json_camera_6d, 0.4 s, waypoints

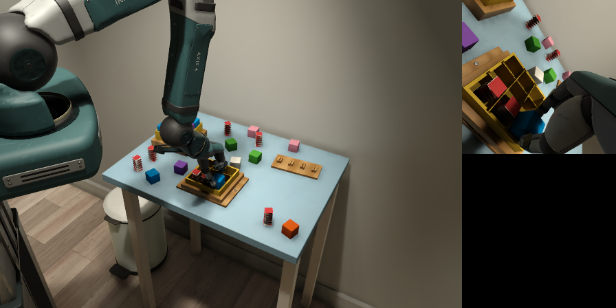R -38 63 1066, 21 85 49, 48 -52 70, 15, tips 15 25 125, 15 66 125, 6 44 68. Base. Camera 743, 2 -81 -59
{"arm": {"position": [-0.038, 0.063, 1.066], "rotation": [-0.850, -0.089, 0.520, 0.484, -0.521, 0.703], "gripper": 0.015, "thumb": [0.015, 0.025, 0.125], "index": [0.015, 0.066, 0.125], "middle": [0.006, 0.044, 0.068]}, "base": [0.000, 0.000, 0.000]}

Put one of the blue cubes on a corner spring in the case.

{"arm": {"position": [-0.040, 0.070, 1.072], "rotation": [-0.854, -0.085, 0.513, 0.476, -0.524, 0.706], "gripper": 0.000, "thumb": [0.015, 0.029, 0.124], "index": [0.015, 0.062, 0.124], "middle": [0.006, 0.044, 0.068]}, "base": [0.000, 0.000, 0.000]}
